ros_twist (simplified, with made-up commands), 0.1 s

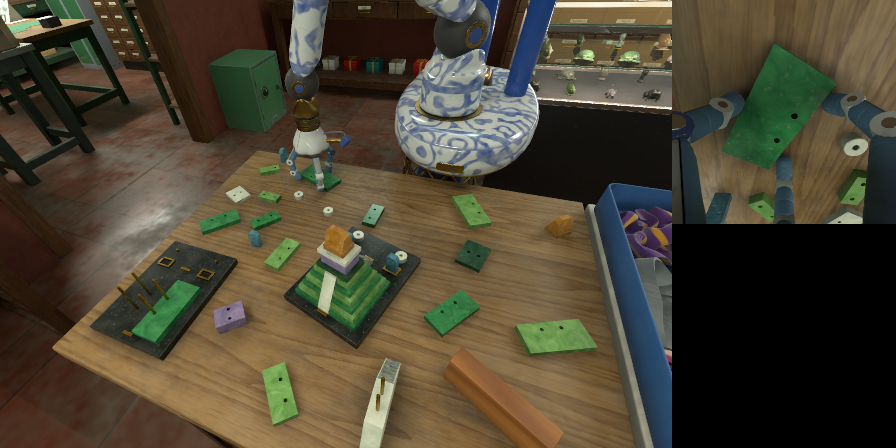R 241 -299 815, 0 0 -100, 92 -38 -1, 80, tips 0 -48 147, 40 23 147, -43 25 147. Base. Camera 875 49 1318, -65 -31 -69, -37 93 -7

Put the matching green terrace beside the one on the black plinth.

twist: {linear: {x: -0.003, y: 0.000, z: -0.007}, angular: {x: 0.00, y: 0.00, z: 0.00}}
gripper: {position: 0.073}
thumb: {thumb_x: 0.000, thumb_y: -0.028, thumb_z: 0.001}
index: {index_x: -0.019, index_y: -0.013, index_z: 0.000}
middle: {middle_x: 0.014, middle_y: -0.012, middle_z: 0.000}
cmd_vel: {linear: {x: 0.000, y: 0.000}, angular: {z: 0.00}}
